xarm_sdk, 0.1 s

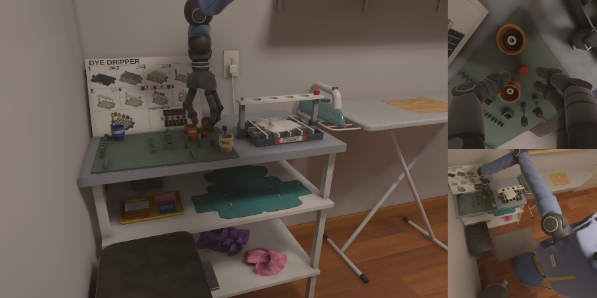R 306 -1027 71, 0 1 -100, -62 79 1, 42, tips 0 -33 177, 15 32 178, -15 31 178. Base. Camera 619 -34 402, -34 -86 -39, -93 37 0
arm.set_servo_cartesian([306.3, -1026.6, 71.0, 179.3, 0.3, -141.8])
arm.set_gripper_position(233)
arm.move_thumb(0.0, -32.7, 176.7)
arm.move_index(15.2, 32.0, 178.2)
arm.move_middle(-15.2, 31.1, 178.3)
base.move(0.0, 0.0, 0.0)

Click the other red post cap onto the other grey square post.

arm.set_servo_cartesian([307.3, -1026.8, 63.0, 179.4, 0.3, -141.8])
arm.set_gripper_position(198)
arm.move_thumb(0.0, -28.9, 176.7)
arm.move_index(15.2, 27.9, 178.2)
arm.move_middle(-15.2, 26.6, 178.3)
